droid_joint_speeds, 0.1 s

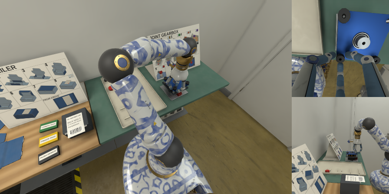R joints -27 43 -96 115 44 76 30, 337 -243 101, 0 0 -100, -41 -91 0, 29, tips 0 -22 146, 19 12 147, -20 11 147. Torso joints 446. Base. Camera 6 117 612, 54 -27 -80, -45 -89 0

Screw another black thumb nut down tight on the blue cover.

[-0.02, -0.59, 0.38, 0.00, -0.52, -0.39, -1.66, 0.80, 0.000, 0.000, 0.000, 0.000, 0.000, 0.000, 0.000, 0.000, 0.000, 0.000, 0.000, 0.000, 0.00]
